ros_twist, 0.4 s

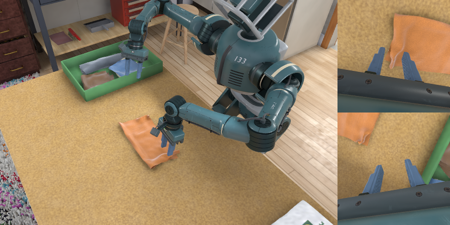R 420 -281 147, 27 20 -94, 59 -81 -1, 46. L 474 114 70, 15 -1 -99, 0 -100 1, 37. Base. Camera 871 787 999, -37 -62 -69, -86 51 1

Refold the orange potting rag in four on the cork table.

right_twist: {linear: {x: -0.010, y: -0.063, z: 0.024}, angular: {x: -0.09, y: 0.10, z: 0.31}}
right_gripper: {position: 0.046}
left_twist: {linear: {x: 0.023, y: -0.011, z: -0.046}, angular: {x: -0.04, y: 0.21, z: 0.00}}
left_gripper: {position: 0.037}
cmd_vel: {linear: {x: 0.000, y: 0.000}, angular: {z: 0.000}}
